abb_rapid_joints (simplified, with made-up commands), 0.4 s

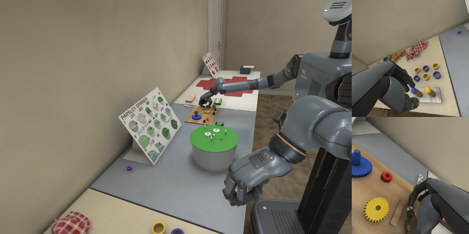R joints 2 56 -8 92 38 -53 31, 560 -517 19, 0 0 -100, 95 -30 0, 0, tips 17 34 107, 25 56 109, 6 44 65, -13 41 59. L joints 97 125 -101 100 -80 52 -173, 475 519 289, -1 -1 -100, -97 -25 1, 23, tips 16 -27 124, 25 -67 125, 6 -67 125, -13 -40 66. Torso joints 693. Base. Camera 565 835 662, 15 -87 -47, -99 -13 -7
T_ROB_R: MoveAbsJ [1.9,56.1,-8.1,92.2,37.9,-53.4,31.2], v10, fine, tool0;
T_ROB_R: g_MoveTo 0.0;
T_ROB_R: Set_thumb [17.3,33.7,107.1];
T_ROB_R: Set_index [24.8,56.2,108.6];
T_ROB_R: Set_middle [5.6,44.1,64.8];
T_ROB_R: Set_ring [-13.4,41.2,58.9];
T_ROB_L: MoveAbsJ [96.6,125.5,-100.8,100.1,-79.6,52.0,-172.6], v10, fine, tool0;
T_ROB_L: g_MoveTo 23.3;
T_ROB_L: Set_thumb [16.5,-27.1,123.9];
T_ROB_L: Set_index [25.3,-67.0,124.8];
T_ROB_L: Set_middle [5.6,-66.9,124.7];
T_ROB_L: Set_ring [-13.1,-40.5,66.4];
Set_torso [693.2];
Set_base [0.0,0.0,0.0];

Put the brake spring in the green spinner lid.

T_ROB_R: MoveAbsJ [0.1,58.5,-7.0,99.8,41.7,-55.7,27.9], v150, fine, tool0;
T_ROB_R: Set_thumb [18.4,37.4,105.4];
T_ROB_R: Set_index [24.8,52.7,106.9];
T_ROB_R: Set_middle [5.6,44.1,64.6];
T_ROB_R: Set_ring [-13.2,41.2,58.8];
T_ROB_L: MoveAbsJ [96.6,125.5,-100.8,100.0,-79.6,52.0,-172.6], v10, fine, tool0;
T_ROB_L: Set_thumb [16.6,-27.0,123.9];
T_ROB_L: Set_index [24.9,-67.1,124.8];
T_ROB_L: Set_middle [5.6,-67.0,124.7];
T_ROB_L: Set_ring [-13.3,-40.5,65.6];
